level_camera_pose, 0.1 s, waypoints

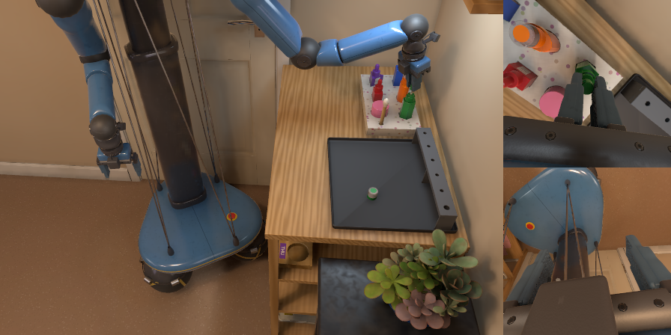R -475 1014 967, -4 99 13, -100 -3 -6, 94. L 486 838 1148, 24 96 12, 41 1 -91, 15. Base. Camera 1821, -3 72 69, 100 5 0
R381754492496599513400497494094 L622709537524596512541501409015 B500500500

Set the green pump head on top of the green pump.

L622710537524596511540500408009
